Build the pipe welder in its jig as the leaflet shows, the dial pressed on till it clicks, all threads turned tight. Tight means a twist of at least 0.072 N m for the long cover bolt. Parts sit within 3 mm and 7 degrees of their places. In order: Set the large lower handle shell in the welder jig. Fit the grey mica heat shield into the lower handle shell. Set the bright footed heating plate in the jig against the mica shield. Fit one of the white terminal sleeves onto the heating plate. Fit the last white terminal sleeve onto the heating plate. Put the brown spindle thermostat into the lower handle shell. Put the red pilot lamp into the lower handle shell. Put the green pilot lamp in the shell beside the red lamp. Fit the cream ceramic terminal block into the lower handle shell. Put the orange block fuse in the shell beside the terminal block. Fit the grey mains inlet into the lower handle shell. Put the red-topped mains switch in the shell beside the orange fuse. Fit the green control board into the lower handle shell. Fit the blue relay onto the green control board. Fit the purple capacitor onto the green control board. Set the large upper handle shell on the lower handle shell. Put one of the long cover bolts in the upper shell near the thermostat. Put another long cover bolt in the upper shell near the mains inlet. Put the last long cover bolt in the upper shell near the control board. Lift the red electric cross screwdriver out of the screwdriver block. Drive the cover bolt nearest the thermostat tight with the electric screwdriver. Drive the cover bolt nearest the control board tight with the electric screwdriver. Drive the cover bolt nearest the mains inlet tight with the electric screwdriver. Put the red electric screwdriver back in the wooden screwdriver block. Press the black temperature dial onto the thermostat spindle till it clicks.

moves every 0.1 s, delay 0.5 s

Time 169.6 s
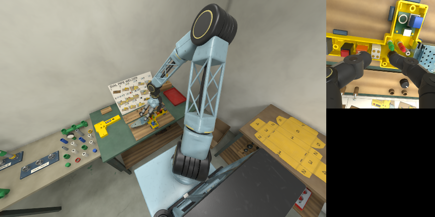C551 R483693402497600496423495436028t500473676i530625657m500524678r470625657e543532364

R511505542502495499500
R508513529502496499500
R504522516
R501525506
R500523502
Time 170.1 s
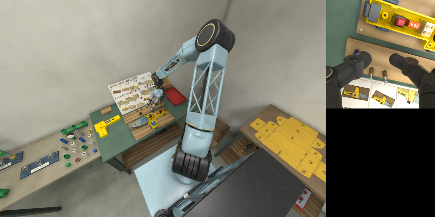C551 R491693430499600498432498426028t500473676i530625657m500524678r470625657e551544374

R499514500
R499505499
hold
hold
R500506500500499500500t500502500m500498500
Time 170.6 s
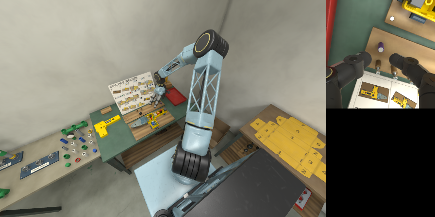C551 R494701444500600499437500423028t500473676i530625657m500524678r470625657e552554381

R500511500m500497499
R500514500t500505499i500497502m500492498r500495504
R499512500t500502500i500500499m500499500r500501500
R499508500t500502499i500500499m500497499r500500501
Rt500500501i500502498m500502501r500503498
